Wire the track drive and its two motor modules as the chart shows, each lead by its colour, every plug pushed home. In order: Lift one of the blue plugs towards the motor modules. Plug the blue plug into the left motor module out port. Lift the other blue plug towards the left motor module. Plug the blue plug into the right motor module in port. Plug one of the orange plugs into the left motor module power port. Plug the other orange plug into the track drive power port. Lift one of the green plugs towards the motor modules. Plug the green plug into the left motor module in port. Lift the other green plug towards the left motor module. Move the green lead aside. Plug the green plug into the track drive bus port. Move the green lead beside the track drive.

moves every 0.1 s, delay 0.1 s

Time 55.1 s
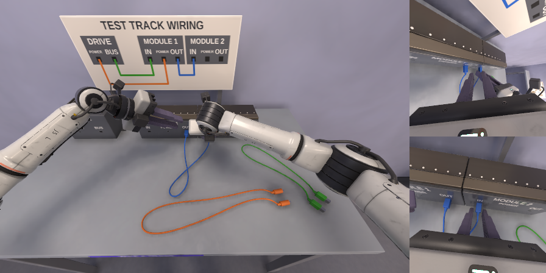C545 R504621365500582557600500501026e570571291 L477599360568561540564423508023e389579274 E503545

R502475492 L512503482504507503500
R512473489499503502500 L518503471505508504500
R523477486497505503500 L522503464505509504500
R534478484496506503500 L526504459505510505500
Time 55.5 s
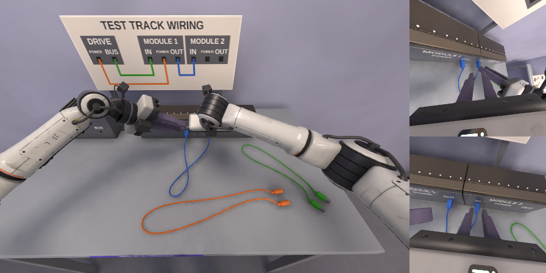C545 R506613362500582557600501499026e573568291 L482599353569562537567426499027e389579273 E503545

R541480483495507503500 L529505455505510505500
R545484482495507503500 L531504454505510504500
R547488483495507503500 L531504455505510504500
R549491483495507503500 L532504456506510504500
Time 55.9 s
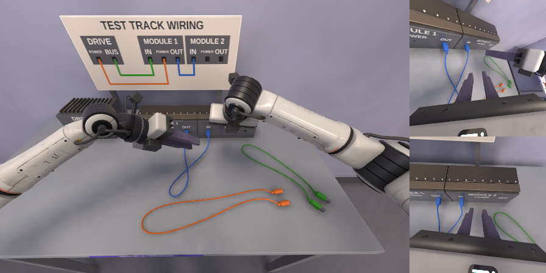C545 R523604355501585552599506489026e588566288 L494601333570564532571431483027e388581271 E503545

R549492484495507503500 L532503457506510504500e513507507
R550494484495507503500 L533504457505510505500e518507512
R550495485496507503500 L534504459505511505500
R549497485496507503500 L536504460506511505500
